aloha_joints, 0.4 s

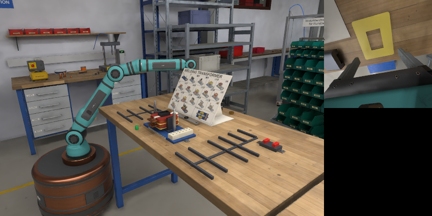R joints -2 32 59 0 89 -28, 965 24 51, 0 0 -100, -49 87 0, 110. Base. Camera 654 -1663 495, 5 95 -31, 100 -7 -3
[-0.027, 0.556, 1.025, -0.001, 1.560, -0.486, 1.00, 0.000, 0.000, 0.000]

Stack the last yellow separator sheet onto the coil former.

[-0.028, 0.554, 1.078, -0.002, 1.508, -0.485, 1.00, 0.000, 0.000, 0.000]
